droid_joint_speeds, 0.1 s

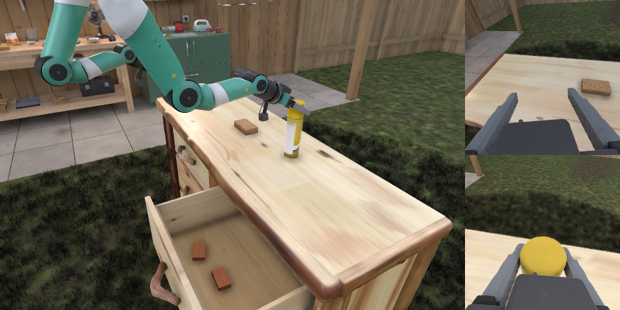R joints -5 19 76 0 -37 0, 572 -146 1099, 84 8 -53, 9 -100 0, 56. L joints 17 -39 140 0 -40 0, 274 284 1156, 84 26 -48, 29 -96 0, 80. Torso joints 520. Base. Camera -101 -913 1495, 40 76 -51, 88 -47 0

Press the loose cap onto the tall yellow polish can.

[0.00, 0.05, 0.12, 0.00, -0.17, 0.00, 0.45, -0.04, 0.03, -0.02, -0.05, 0.00, 0.06, 0.00, 0.002, 0.000, 0.000, 0.00]
